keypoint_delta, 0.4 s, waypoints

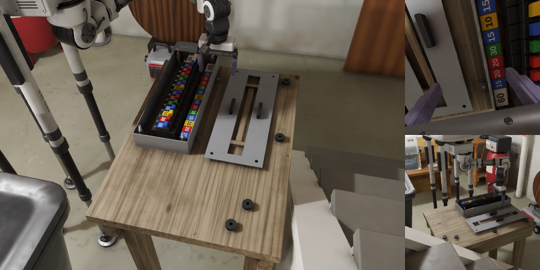R 24 749 971, 0 100 0, -97 0 24, 101. Base. Camera 856, -3 74 67, 100 4 0

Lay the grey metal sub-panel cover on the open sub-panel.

R581509398511499496494502503 B500500500
